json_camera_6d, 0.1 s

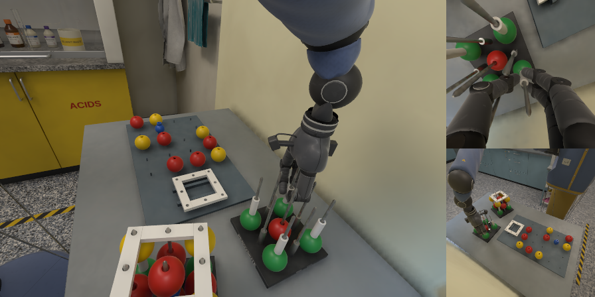R 164 104 502, -7 79 60, 5 -60 80, 1, tips 0 -12 176, 15 11 178, -15 12 178. Base. Camera 471, 9 -81 -59
{"arm": {"position": [0.164, 0.104, 0.502], "rotation": [-0.996, -0.091, -0.003, 0.053, -0.603, 0.796], "gripper": 0.001, "thumb": [0.000, -0.012, 0.176], "index": [0.015, 0.011, 0.178], "middle": [-0.015, 0.012, 0.178]}, "base": [0.000, 0.000, 0.000]}

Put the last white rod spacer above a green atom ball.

{"arm": {"position": [0.164, 0.104, 0.501], "rotation": [-0.996, -0.091, -0.003, 0.053, -0.602, 0.796], "gripper": 0.003, "thumb": [0.000, -0.013, 0.177], "index": [0.015, 0.012, 0.178], "middle": [-0.015, 0.014, 0.178]}, "base": [0.000, 0.000, 0.000]}
